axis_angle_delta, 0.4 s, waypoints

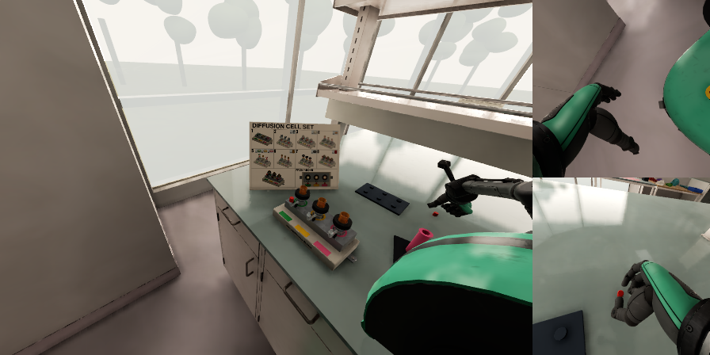R 200 -924 892, 37 -21 -91, -50 -87 0, 13, tips 17 28 106, 17 67 108, 6 44 74, -10 40 66, -21 39 59. L 131 312 419, -13 16 -98, -99 7 14, 96, tips 15 12 123, 21 -106 124, 4 -106 125, -13 -107 122, -28 -104 102. Base. Head -32 28. Camera 123 -48 1339, 70 -47 -54, -53 -85 5

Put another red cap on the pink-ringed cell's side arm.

right position: -0.7 -1.0 -1.5; rotation: 0.03 0.08 -1.00 0.7; gripper: 1.2; thumb: 0.0 0.0 0.0; index: 0.0 0.0 0.0; middle: 0.0 0.0 0.0; little: 0.0 0.0 0.0
left position: 0.0 0.0 0.0
base: 0.0 0.0 0.0
